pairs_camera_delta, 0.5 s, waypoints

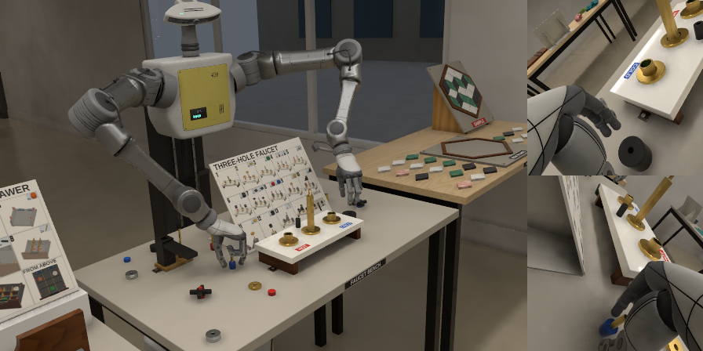R -90 249 1540, 5 95 30, 98 -11 18, 18, tips 15 26 135, 16 76 136, 7 47 79, -11 43 71. L 284 74 1813, 5 95 30, -31 -27 91, 61, tips 12 -12 134, 25 -90 135, 7 -90 135, -11 -43 71. Base. Camera 717, -6 -95 -30

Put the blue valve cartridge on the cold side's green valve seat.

R: position x=+0 y=+0 z=+0 grip=-11 thumb thumb_x=+1 thumb_y=+8 thumb_z=+0 index index_x=+0 index_y=-9 index_z=+0 middle middle_x=+0 middle_y=+0 middle_z=+0 ring ring_x=+0 ring_y=+0 ring_z=+0 | L: position x=+0 y=+0 z=+0 rotation rx=+0.0 ry=+0.0 rz=+0.0 grip=+1 thumb thumb_x=+0 thumb_y=+0 thumb_z=+0 index index_x=+0 index_y=+1 index_z=+0 middle middle_x=+0 middle_y=+0 middle_z=+0 ring ring_x=+0 ring_y=+0 ring_z=+0 | base forward=+0 left=+0 turn_left=+0.0
